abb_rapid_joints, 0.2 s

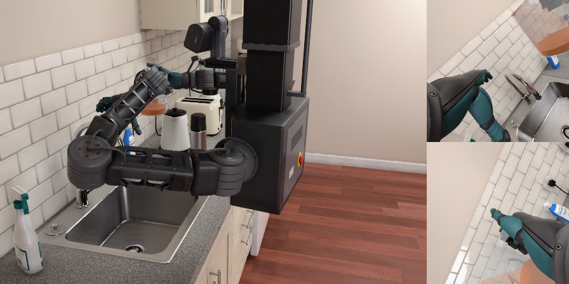R joints 138 80 -120 134 -146 31 -5, 532 -192 1404, 52 85 10, 85 -49 -21, 0, tips 67 94 79, 21 46 61, 4 45 55, -12 42 48. L joints 99 40 -67 126 60 -95 64, 471 71 1307, 30 3 -95, -93 24 -28, 96, tips 15 37 106, 21 -129 107, 4 -131 108, -12 -131 105. Torso joints 417. Base. Camera -323 1161 1733, 37 -86 -35, -92 -39 0
T_ROB_R: MoveAbsJ [137.9,79.8,-120.5,133.7,-146.1,31.4,-4.6], vmax, fine, tool0;
T_ROB_R: g_MoveTo 0.0;
T_ROB_R: Set_thumb [67.2,94.4,79.2];
T_ROB_R: Set_index [21.3,45.8,61.5];
T_ROB_R: Set_middle [4.4,44.7,55.4];
T_ROB_R: Set_ring [-12.5,42.4,48.3];
T_ROB_L: MoveAbsJ [99.1,40.0,-67.1,126.5,60.2,-95.5,64.4], vmax, fine, tool0;
T_ROB_L: g_MoveTo 96.0;
T_ROB_L: Set_thumb [15.3,36.6,106.3];
T_ROB_L: Set_index [21.0,-129.5,107.1];
T_ROB_L: Set_middle [3.7,-130.6,108.1];
T_ROB_L: Set_ring [-12.4,-130.6,104.8];
Set_torso [417.0];
Set_base [0.0,0.0,0.0];

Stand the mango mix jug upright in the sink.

T_ROB_R: MoveAbsJ [135.3,82.5,-121.2,135.6,-147.8,25.4,-5.6], vmax, fine, tool0;
T_ROB_R: Set_thumb [64.5,96.0,80.2];
T_ROB_R: Set_index [22.6,48.1,56.9];
T_ROB_R: Set_middle [4.7,47.1,52.2];
T_ROB_R: Set_ring [-12.4,44.7,46.5];
T_ROB_L: g_MoveTo 95.4;
T_ROB_L: Set_thumb [15.3,36.8,106.2];
T_ROB_L: Set_index [21.1,-129.4,106.8];
T_ROB_L: Set_ring [-12.3,-130.6,104.7];
Set_base [0.1,-0.2,0.0];
